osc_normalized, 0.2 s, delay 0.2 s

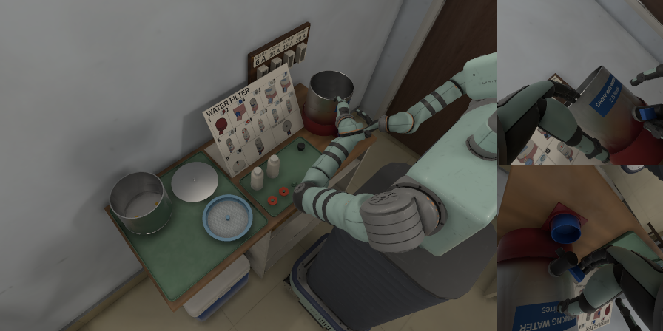R 396 -275 926, 100 1 0, 0 62 -79, 58, tips 13 4 104, 17 74 106, 3 75 105. L 426 -197 991, 43 -35 -83, -64 54 -55, 81, tips 13 11 103, 18 -89 104, 4 -90 105. Base. Camera 37 614 1870, 41 -37 -83, -66 -75 0

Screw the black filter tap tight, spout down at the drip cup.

[-0.028, -0.008, -0.081, -0.200, 0.000, 0.000, -0.21, 0.001, 0.013, 0.000, 0.000, 0.000, 0.000, 0.000, -0.011, 0.000, 0.000, 0.000, 0.000, 0.000, 0.000, 0.000, -1.00, 0.000, 0.000, 0.000, 0.000, 0.000, 0.000, 0.000, 0.000, 0.000, 0.000, 0.000, 0.000]
